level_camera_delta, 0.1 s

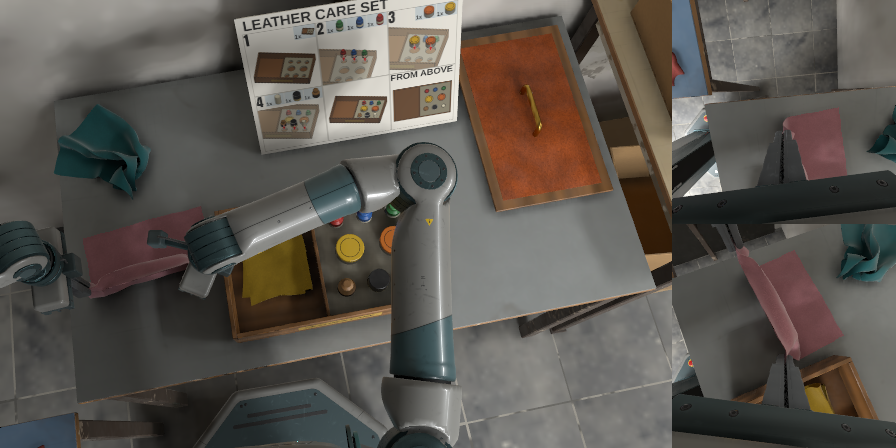R -239 1179 279, -26 96 9, 33 0 94, 2. L -447 1159 236, 0 100 -1, -25 1 97, 2. Base. Camera 1264, 1 95 30, 100 -1 0

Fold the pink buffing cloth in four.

R504508484508500502498 L503505485508500501499 B500500500
